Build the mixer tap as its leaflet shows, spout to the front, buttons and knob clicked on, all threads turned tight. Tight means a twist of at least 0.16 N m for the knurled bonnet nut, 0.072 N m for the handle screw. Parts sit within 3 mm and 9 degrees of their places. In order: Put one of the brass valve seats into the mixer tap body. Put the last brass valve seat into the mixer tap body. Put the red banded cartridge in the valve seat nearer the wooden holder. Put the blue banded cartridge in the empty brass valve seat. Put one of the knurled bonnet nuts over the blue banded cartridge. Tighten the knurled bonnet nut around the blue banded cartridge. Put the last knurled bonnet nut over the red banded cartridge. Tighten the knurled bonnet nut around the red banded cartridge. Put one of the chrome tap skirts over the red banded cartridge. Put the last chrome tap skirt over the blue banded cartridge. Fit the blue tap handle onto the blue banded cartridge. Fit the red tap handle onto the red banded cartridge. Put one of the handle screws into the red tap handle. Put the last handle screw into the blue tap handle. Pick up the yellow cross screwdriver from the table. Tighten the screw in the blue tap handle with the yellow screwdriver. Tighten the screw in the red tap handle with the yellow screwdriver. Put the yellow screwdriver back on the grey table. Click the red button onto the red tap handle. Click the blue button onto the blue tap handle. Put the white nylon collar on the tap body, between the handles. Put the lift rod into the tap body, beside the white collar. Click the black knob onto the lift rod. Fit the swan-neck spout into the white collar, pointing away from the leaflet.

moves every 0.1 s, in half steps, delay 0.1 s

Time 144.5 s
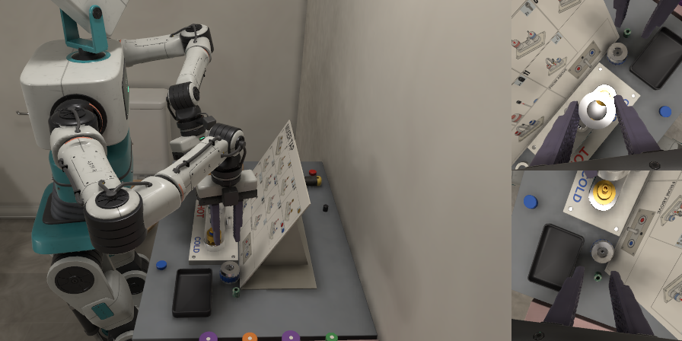C533 R484678447500600500596500529036e445612383 L473673480526594478435500424050e457598569

L508542486
L506522494
hold
hold
L500500502
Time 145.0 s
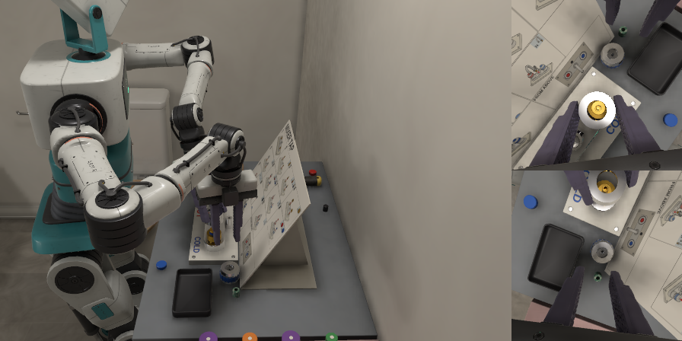C533 R484678447500600500596500529036e445612383 L475683476525594477432500426050e457603565

hold
hold
L500510500500502500500
L500520500
L500528500
L500532500
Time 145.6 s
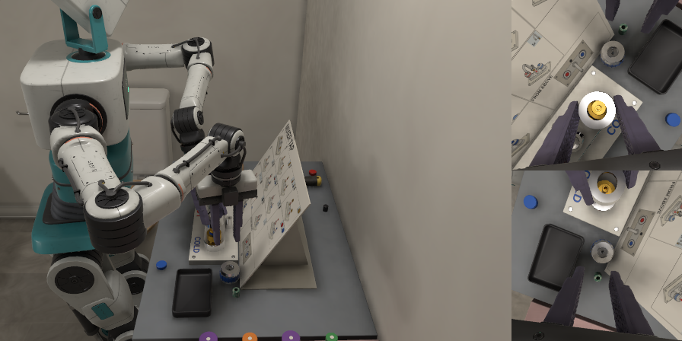C533 R484678447500600500596500529036e445612383 L475686476525594477432500427050e457605565

L500534500
L500534500
L500534500
L500532500
L500528502
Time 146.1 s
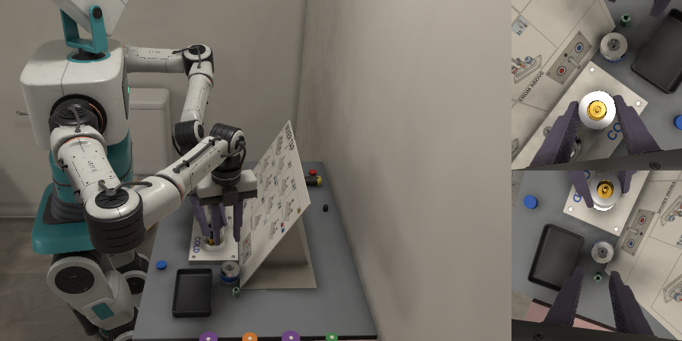C533 R484678447500600500596500529036e445612383 L475695476525594477432500427050e458609564

L500522502
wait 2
L500500500
hold
L500500500500500500513
hold
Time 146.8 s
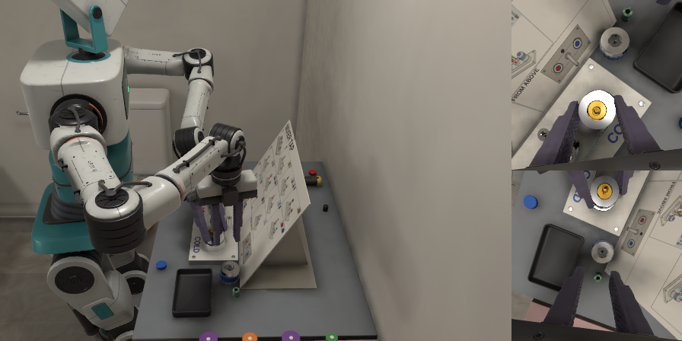C533 R484678447500600500596500529036e445612383 L475699476525594477432500427050e458612563

hold
hold
hold
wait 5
R500500500500504500500
R502504502500522500500
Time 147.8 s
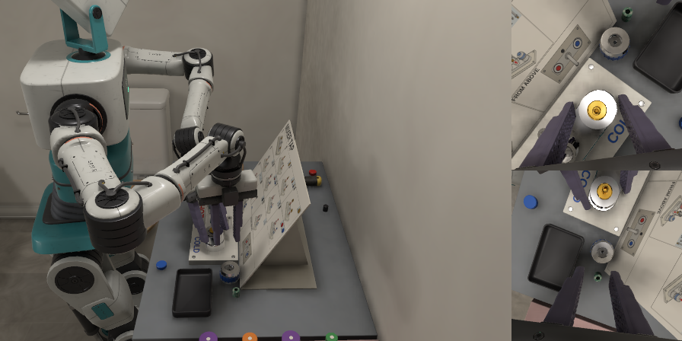C533 R484678447500600500596500529036e445612383 L475699476525594477432500427063e458612563

R502508504500542500532 L500498500
R502512506500562500500 L500478500
R504516506500578500500 L498458504
R504520506500584500500 L490454520500494502500
R504520508500584500500 L480462540502488504500
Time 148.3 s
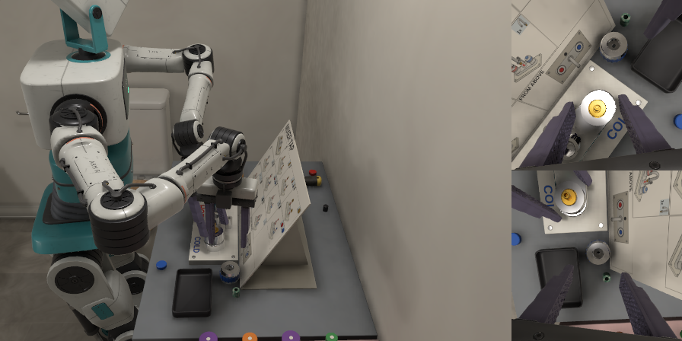C533 R484681448500600500597500476068e446613383 L474693477525594477432500427063e458609564

R504522508500584500500 L468466566506482506500
R502524506500586500500 L458472590508474510506
R502528506500586500500 L454480602508468512500
R504530506500584500500e508500504 L452486606508466514500
R504536506500580500500e510504508 L452492606508466514500
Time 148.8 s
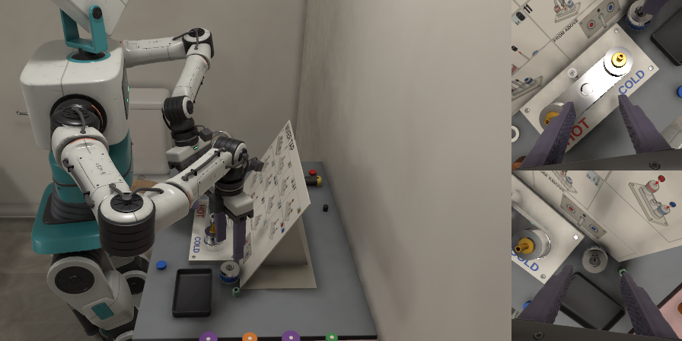C533 R485688450500600500550500413068e448616385 L464685498522597487450499413063e456601578

R504538506500570500500 L452498606508466516500
R500540504502550500500 L452504608508466516500
R500536502500530500500 L450510606506466516500e468494578
R500520500 L450516606506466516500
R500506500500502500500 L452524602504466518500
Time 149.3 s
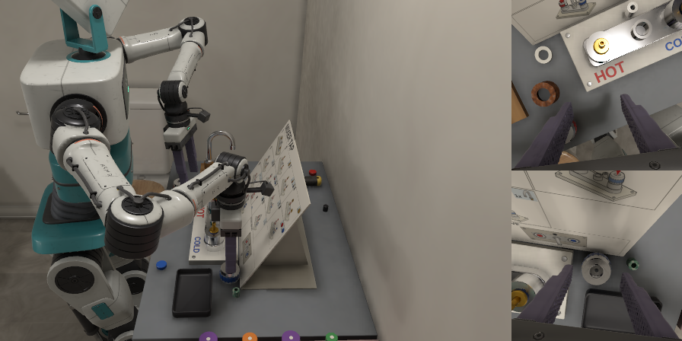C533 R486698451499600500504500400068e450618386 L451685527511599497480499402069e450598599

L458538592504470516500
L464550578502474512500
L476548550502484508500
L488540522502492504500
L496524506
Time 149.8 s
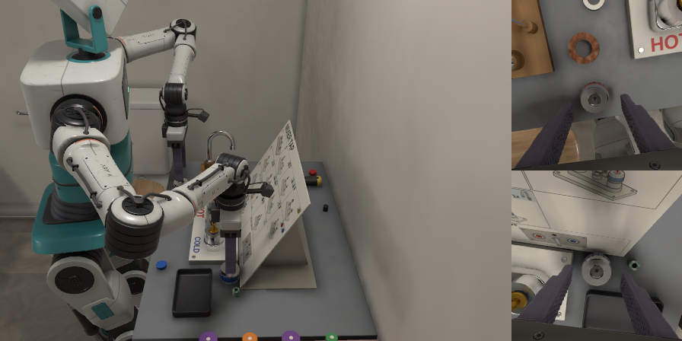C533 R486698451500600500504500400068e450619387 L442696547501600500502499400069e439605618

hold
hold
hold
R498518500
R496536500
R498546500
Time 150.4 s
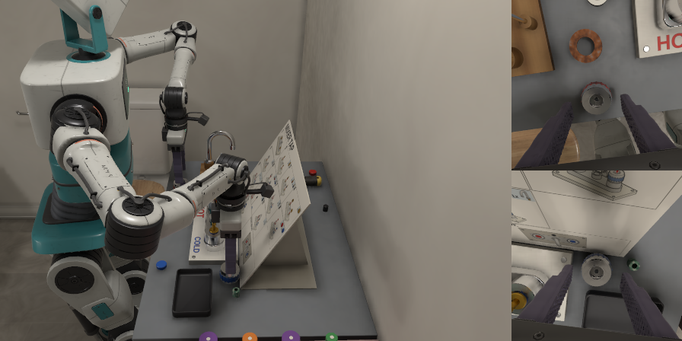C533 R486699451500600500504500400068e450619387 L442698547501600500503500400069e439607618

R498548500
R500540502500500498500
R500526502
R500524500500502500477
L504502500500500502500
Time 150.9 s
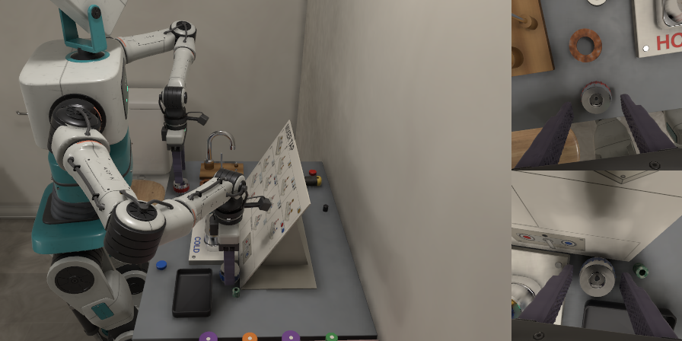C533 R485708451501600501504501400067e450622387 L441698547501600500503500400069e439607618

hold
L502500500
R500522496
hold
hold
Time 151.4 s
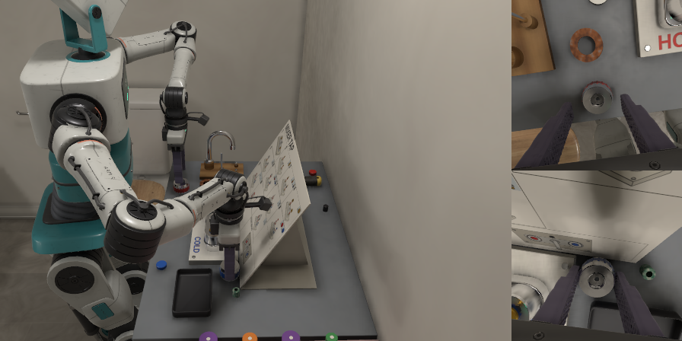C533 R485708454500600504504504400050e450622387 L441698547500600500503500400069e439607618

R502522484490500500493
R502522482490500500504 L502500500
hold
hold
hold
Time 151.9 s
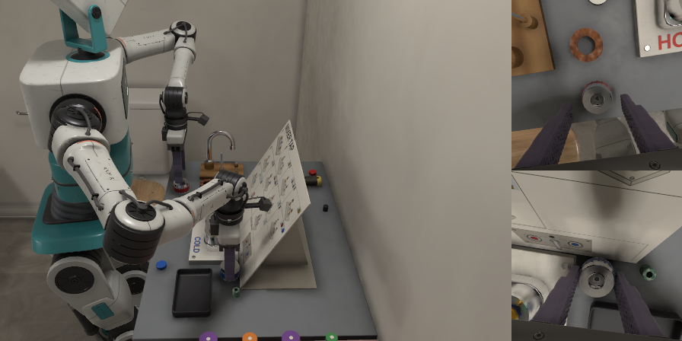C533 R485708454500600505504505400050e450622387 L441698547500600500503500400069e439607618

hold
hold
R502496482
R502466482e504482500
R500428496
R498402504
